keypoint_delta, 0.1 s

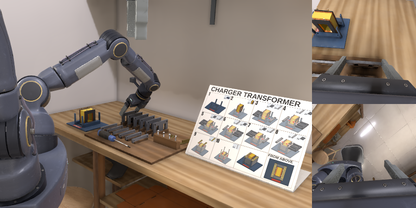R -39 12 614, 0 100 0, 20 0 -98, 110. L -119 417 1478, -48 76 43, 68 1 74, 96. Base. Camera 493, 1 25 97, 100 -3 0

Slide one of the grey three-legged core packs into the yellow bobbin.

R500500500500500500500500500 L500470500493501494507501508 B500500500
